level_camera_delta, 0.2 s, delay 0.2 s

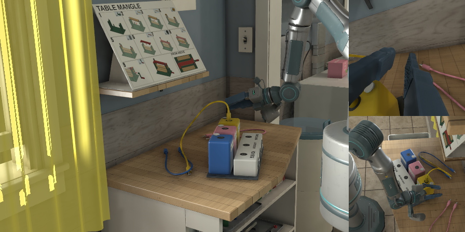R 208 439 1823, -88 30 38, 48 54 69, 21. Base. Camera 596, -1 25 97, 100 4 0

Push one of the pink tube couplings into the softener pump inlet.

R483508530469542486500 B500500500
